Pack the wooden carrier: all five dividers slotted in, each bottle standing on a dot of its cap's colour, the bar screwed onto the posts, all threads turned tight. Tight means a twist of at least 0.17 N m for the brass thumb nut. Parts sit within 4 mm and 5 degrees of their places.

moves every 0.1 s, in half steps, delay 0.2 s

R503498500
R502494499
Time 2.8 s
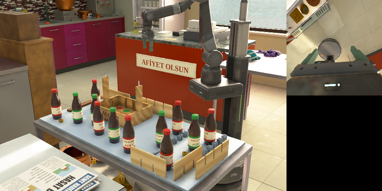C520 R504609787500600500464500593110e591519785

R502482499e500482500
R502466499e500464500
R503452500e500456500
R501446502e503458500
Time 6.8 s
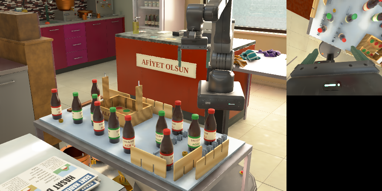C520 R557589589500600500401500515110e601499667

B525514544
B521512537
B517510530
B512507522
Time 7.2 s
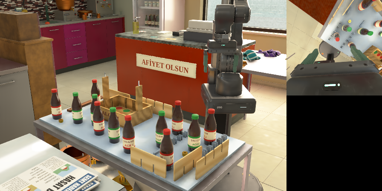C520 R581589570500600500400500500110e613499652

B507504514
B503502506
hold
hold
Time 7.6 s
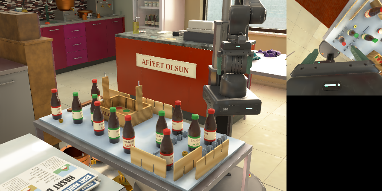C520 R591589563500600500400500494110e619499646

hold
hold
E499500
E488502
E465505
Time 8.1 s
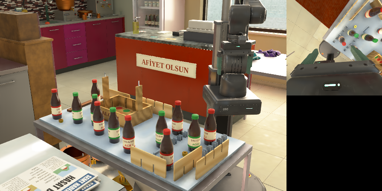C520 R591589563500600500400500494110e619499646

E435509
E404513
E377517
E357519
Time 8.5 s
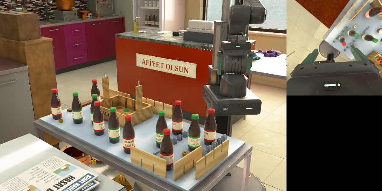C520 R591589563500600500400500494110e619499646

E345521
E341522
E347521
E361519
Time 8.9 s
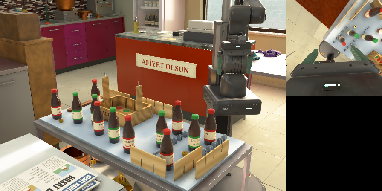C520 R591589563500600500400500494110e619499646

E384516
E413512
E446507
hold
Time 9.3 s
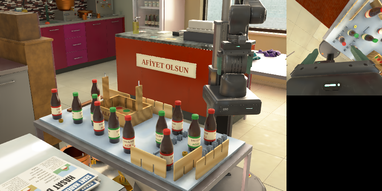C520 R591589563500600500400500494110e619499646

hold
hold
hold
hold
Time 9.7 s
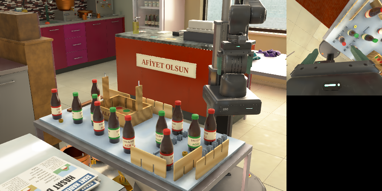C520 R591589563500600500400500494110e619499646

hold
R494502491500506500500
R484510478500512500500
R473528463500518500500
R466542452500524500500
R462558447500528500500
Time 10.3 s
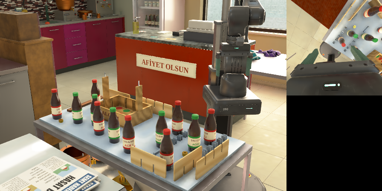C520 R588590560500600500400500501110e618500643

R462566444499530502460
R462570444499530502460
R462570444500530500460
R460568446498530499460
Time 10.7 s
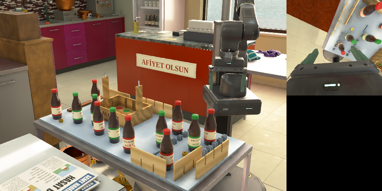C520 R580604547500600500402500522110e614506627

R460568446497528500460
R460568446499528502460
R460570446499530502500
R463570445499530502500
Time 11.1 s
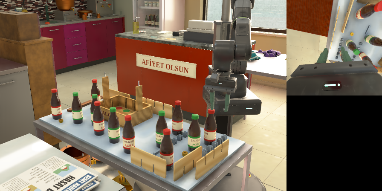C520 R571619535500600500410500543032e608516610

R464570448499528502500
R469572457499522502500
R478572469498516499500
R489558482498510499500
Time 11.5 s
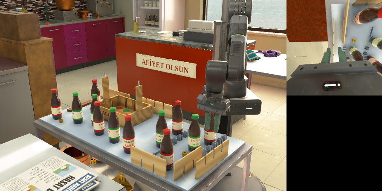C520 R563635523500600501421499562023e601529596

R494538491499506502500
R498518499
hold
hold
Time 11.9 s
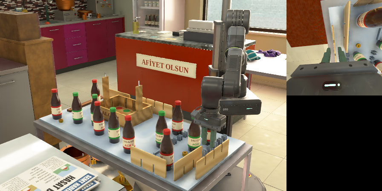C520 R560647519500600500426500567023e598539588

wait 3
R503494502
hold
R503496502
hold
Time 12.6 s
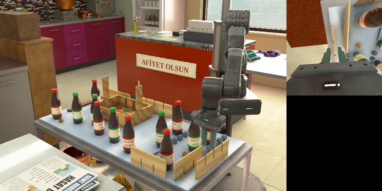C520 R560647519500600500426500567023e598539588

hold
R502518504
R504536505
R504548505
R504552505
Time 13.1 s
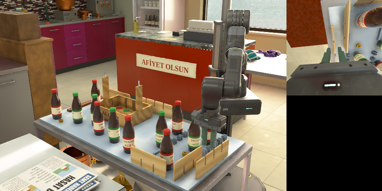C520 R560648519500600500426500567023e598539588

R502548504
R502538501498500499500
R502518501
R500504503500500500500
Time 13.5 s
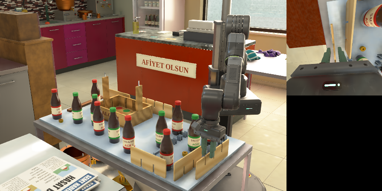C520 R560659520500600500426500567023e597545584

hold
hold
R503498502500500500476
hold
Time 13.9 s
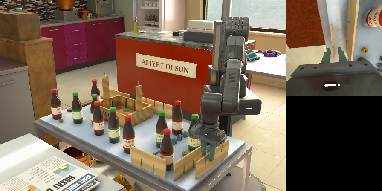C520 R560662520500600500426500567023e596546583

hold
hold
hold
hold
R502494501
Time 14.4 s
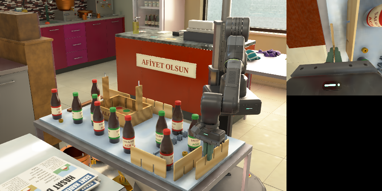C520 R560662520500600500426500567003e597546583

R500480503
R499460504
R497432508500498500500
R495410514500496500500
R491400523500494500500
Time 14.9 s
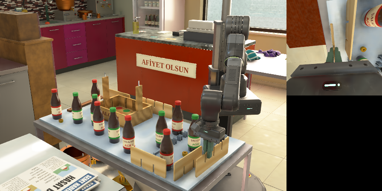C520 R560658520500600500426500567003e597544585

R487398528500490500500
R483398533500490500500
R482398534500490500500
R481400536500488500500
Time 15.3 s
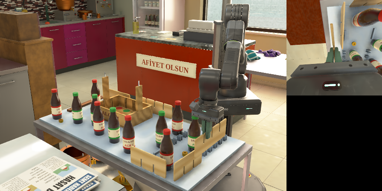C520 R558638524500600500422500563003e598532594

R479404539502486501500
R471418553502484501500
R463438570500478500500
R454460583500474500500
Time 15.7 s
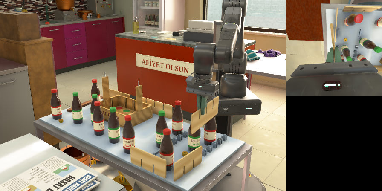C520 R553616531500600500417500556003e598522605

R449476589500470500500
R448484591500470500500
R448486594502470501500
R448484594502470501500
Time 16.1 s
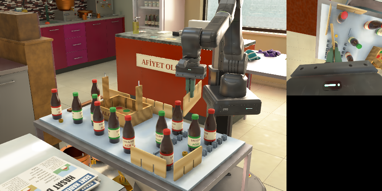C520 R543606548500600499408500539003e596514617

R448484594502470501500
R448484594500468500500
R449484592500468500500
R449486592502470501500
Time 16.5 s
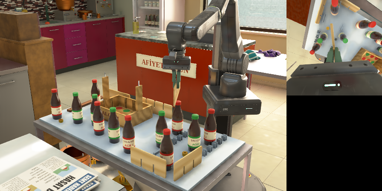C520 R531603568500600500401500516003e593509628

R448486594502470501500
R448486594502470501500
R449484592500470500500
R448484591500470500500
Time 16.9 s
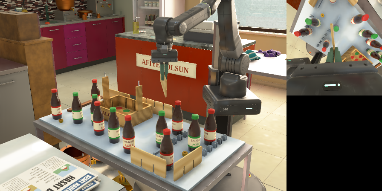C520 R519601589500600499400500493003e590507637

R448486591502468501500
R447486592502468501500
R448488594502470501500
R449490592502470501500
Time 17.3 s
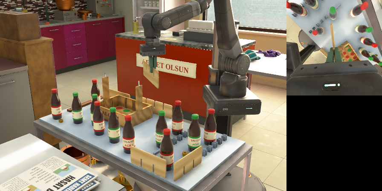C520 R507598609500600499405500469003e586506645

R448490591500470500500
R448488591500468500500
R448490591502468501500
R450494588502470501500
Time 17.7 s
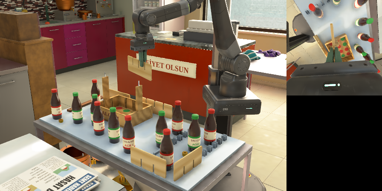C520 R496596629501600499414500448003e580507651

R455502581500474500500
R464524565500478500500
R477548545502484501500
R489574522
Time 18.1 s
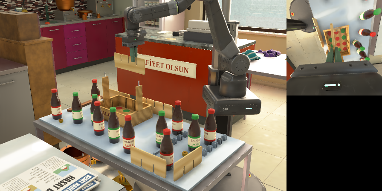C520 R484595648501600499428500430003e572509656

R497594508500498503500
R500604500
R503604500
R503600500500500500500
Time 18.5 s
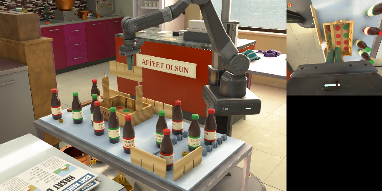C520 R480610655501600500434500425003e565514657

R503592500
R503570500
R503546500
R503522500
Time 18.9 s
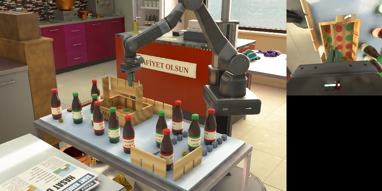C520 R480633655501600500434500425003e556520655

hold
hold
hold
hold
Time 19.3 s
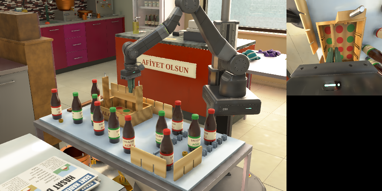C520 R480639655500600500434500425003e553523655

hold
R501498498
hold
R501500498
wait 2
R503510500
R503522500500498503500
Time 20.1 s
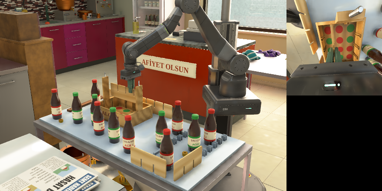C520 R480639655500600500434500425003e553523655

R500528500
R500530500500500500500
R503540500
R503550500
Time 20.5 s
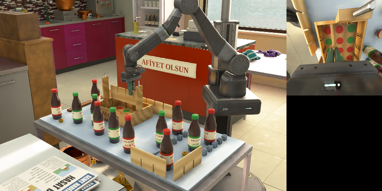C520 R480644654499600500434500425003e551525654

R502554501
R502550501
R502538501
R500524500500500500514
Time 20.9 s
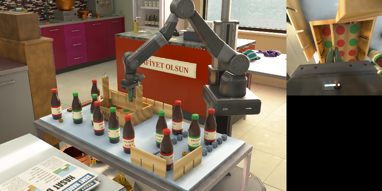C520 R480654655500600500434500425003e546530653

R503510500
hold
R503500500
hold
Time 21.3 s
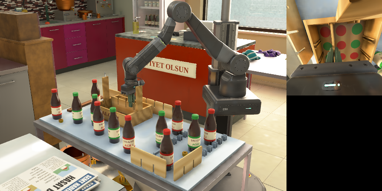C520 R480660655500600500434500425003e543533652

hold
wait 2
R500482500
R502464501
R504440501
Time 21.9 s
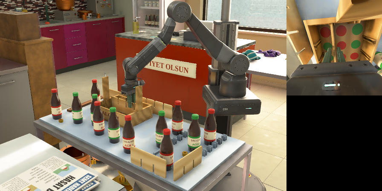C520 R480660655500600500434500425017e543533652

R507426500
R519424501
R536434502500500500506
R559454504
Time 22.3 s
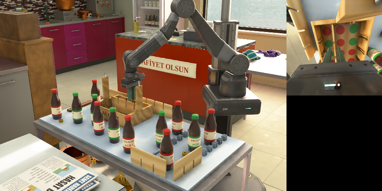C520 R480649655500600500434500425017e549527654

R577474507
R588490508
R596502509
R596512509
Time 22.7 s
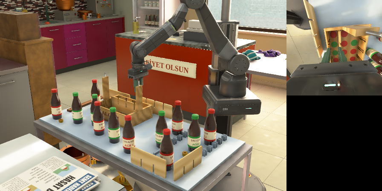C520 R492638656500600500434500425023e561517656

R590522507
R572536506
R554548505
R532546501
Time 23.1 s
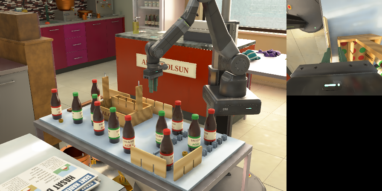C520 R512641658500600500434500425023e571510657

R516536499
R507520500
hold
hold
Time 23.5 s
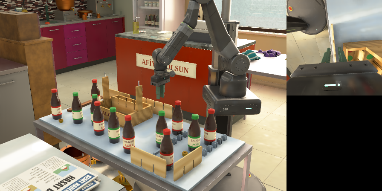C520 R520650658500600500434500425023e568512655

hold
R500512500
R501526498
R501534498500498500500
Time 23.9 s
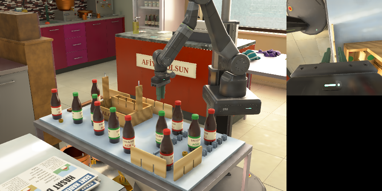C520 R520651659500600500434500425023e567513655

R501536498
R501532498
R503526500
R503514500
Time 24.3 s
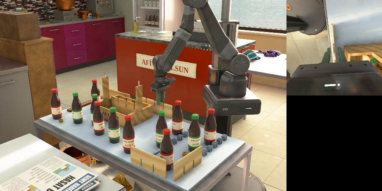C520 R520659658500600500435500424023e561517653

R502504501
hold
hold
R501500498502500501476
hold
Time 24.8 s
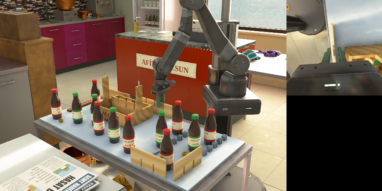C520 R520662658500600500435500424023e558519652

hold
hold
hold
hold
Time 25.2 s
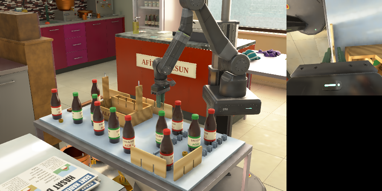C520 R520662658500600500435500424009e558519652

R502494501
R502478501
R501458498
R494432495
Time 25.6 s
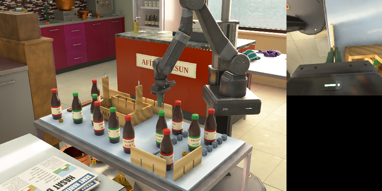C520 R520662658500600500435500424003e559519652

R485410494
R470402490
R455404487
R446406482
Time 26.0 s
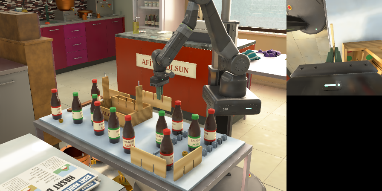C520 R518648658500600500435500424003e569511655

R443408480
R443408480
R443408480
R441408482500502500500
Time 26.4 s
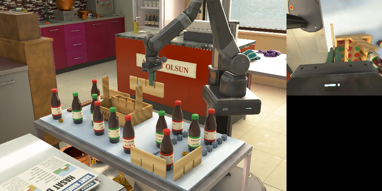C520 R507627654500600500435500424003e577507657

R441408482
R438412479
R435422477
R428446476
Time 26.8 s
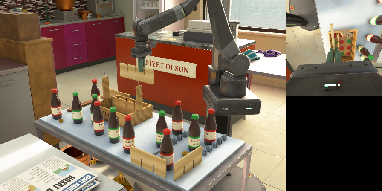C520 R493607650500600500434500425003e577507657

R428472476
R437508478
R449538482
R470572490
